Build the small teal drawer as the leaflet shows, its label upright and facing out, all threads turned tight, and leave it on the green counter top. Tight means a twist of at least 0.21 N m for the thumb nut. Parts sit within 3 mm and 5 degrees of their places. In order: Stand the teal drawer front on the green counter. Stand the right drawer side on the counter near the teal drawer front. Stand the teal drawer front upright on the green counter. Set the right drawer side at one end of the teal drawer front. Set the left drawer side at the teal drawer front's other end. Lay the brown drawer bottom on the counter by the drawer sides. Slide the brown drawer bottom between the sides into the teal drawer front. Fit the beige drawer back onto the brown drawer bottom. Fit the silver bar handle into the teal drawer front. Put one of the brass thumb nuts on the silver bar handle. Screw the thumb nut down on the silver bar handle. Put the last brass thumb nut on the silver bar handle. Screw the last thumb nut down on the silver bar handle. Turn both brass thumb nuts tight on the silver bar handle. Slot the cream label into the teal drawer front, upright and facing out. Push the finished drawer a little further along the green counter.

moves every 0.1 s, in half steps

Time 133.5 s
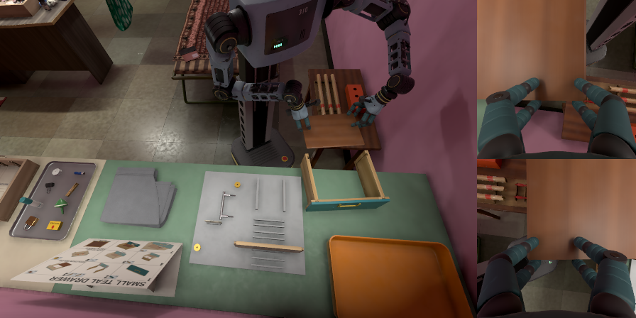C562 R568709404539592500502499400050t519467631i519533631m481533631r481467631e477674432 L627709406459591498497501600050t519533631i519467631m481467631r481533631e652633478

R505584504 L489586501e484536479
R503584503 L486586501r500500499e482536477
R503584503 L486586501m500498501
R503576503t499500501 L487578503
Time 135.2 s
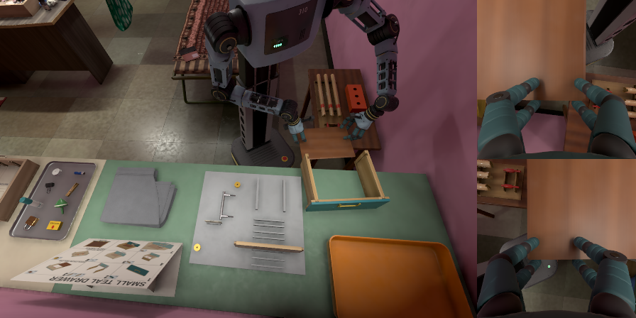C562 R568732403540592501502500400050t518467631i519533631m481533631r481467631e475674431 L627732404460592498497501600050t519533631i519467631m481467631r481533631e647644471

R501498480m500501500 L483496480
L485498490
Lr500501500
Rr500498500 L487498500
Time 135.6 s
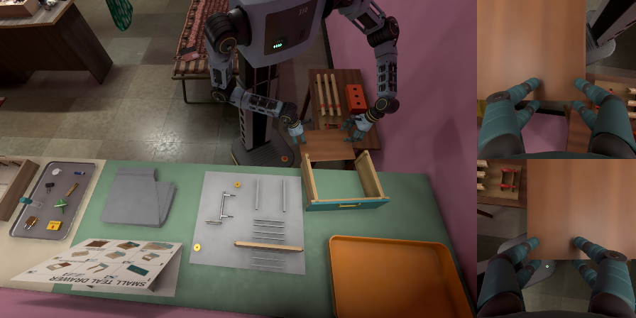C562 R568733400540592500503499400050t518467631i519533631m481533631r481467631e475674429 L626732401460592498497501600050t519533631i519467631m481467631r481533631e646645469

hold
Rt501500501
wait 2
R504498495 L487498494m500500499
R505498488 L487498487499502502500
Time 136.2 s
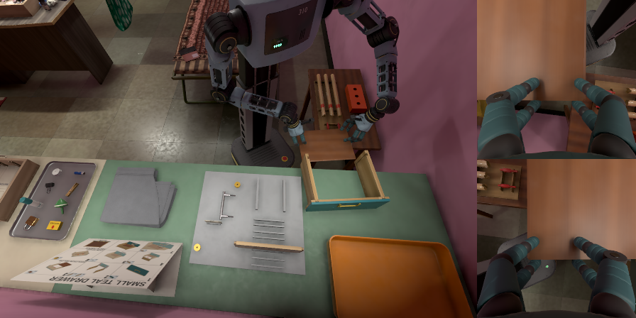C562 R568733399540592500503499400050t519467632i519533631m481533631r481467631e475674429 L626732401460592498497501600050t519533631i519467631m481467631r481533631e646645469

R506498484 L489498483
R505498481t499500500 L488498480m500499500
R506496477 L489498475
R506496471t499500499 L487498468m500499501
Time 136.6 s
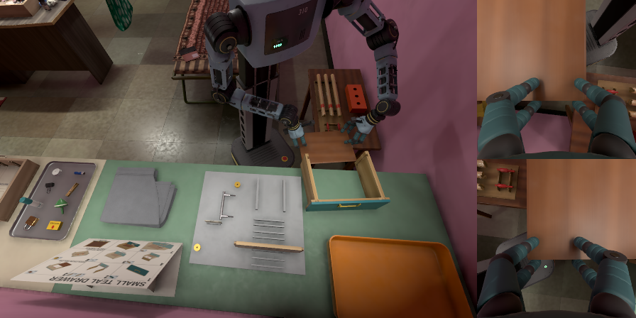C562 R568733396540592500503499400050t519467632i519533631m481533631r481467631e476674428 L627732397460592498498501600050t519533631i519467631m481468630r481534631e645646467

R505496463 L488496461
R506496453 L487496453m500498501r500499500
R506496450 L488496448
R507496448 L487498447
